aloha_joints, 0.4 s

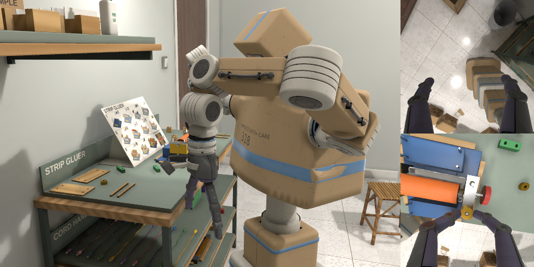R joints -8 125 -117 74 49 46 -124, -34 -740 943, 0 1 -100, -56 -83 -1, 20, tips 0 -19 145, 0 18 146. L joints 125 27 -106 101 -84 29 -109, 391 220 995, 0 0 -100, 0 -100 0, 126, tips 0 75 146, 0 -74 147. Torso joints 443. Base. Camera 689 853 1354, -41 -88 -24, -91 42 -1
[2.184, 0.463, -1.856, 1.756, -1.464, 0.500, -1.896, 1.00, 0.000, 0.075, 0.146, 0.000, -0.074, 0.147, -0.146, 2.175, -2.041, 1.293, 0.860, 0.799, -2.166, 0.16, 0.000, -0.019, 0.145, 0.000, 0.018, 0.146, 0.443, 0.000, 0.000, 0.000]

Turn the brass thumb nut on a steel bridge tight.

[2.185, 0.463, -1.856, 1.755, -1.464, 0.500, -1.895, 1.00, 0.000, 0.075, 0.146, 0.000, -0.074, 0.147, -0.011, 2.248, -1.932, 1.372, 0.512, 0.856, -1.395, 0.04, 0.000, -0.008, 0.142, 0.000, 0.003, 0.140, 0.443, 0.000, 0.000, 0.000]
